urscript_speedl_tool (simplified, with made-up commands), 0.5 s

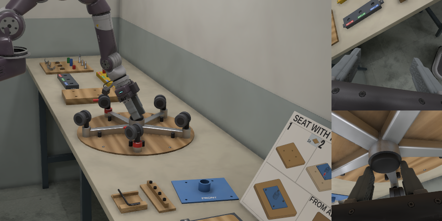R -79 614 1766, 49 86 -14, 27 0 96, 50. L -780 480 2210, 64 73 23, -14 41 -90, 94. Base. Camera 1549, 1 32 95, 100 -4 0

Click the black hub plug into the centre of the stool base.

right: speedl(in_tool([0.001, 0.000, 0.003, 0.00, -0.01, 0.00]), a=5)
right: rq_move(43)
left: speedl(in_tool([0.001, 0.000, 0.001, 0.00, 0.00, 0.00]), a=5)
left: rq_move(0)
set_base([0.000, 0.000, 0.000])
